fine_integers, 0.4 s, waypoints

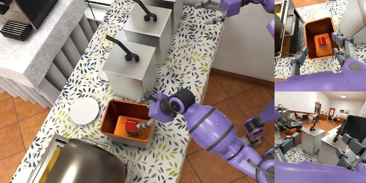R 267 -523 381, 98 -20 -7, -20 -98 -5, 128. L 695 -241 263, 50 -39 -77, -61 -79 0, 87. Camera 758 159 1194, -8 -48 -87, -91 40 -14
26686,-52292,38056,22074,-2733,20705,12793,69507,-24051,26315,26185,-9020,9435,8686

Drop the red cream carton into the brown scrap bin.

26686,-52309,38052,22080,-2744,20689,12796,68453,-23316,27731,26217,-9026,9340,8686
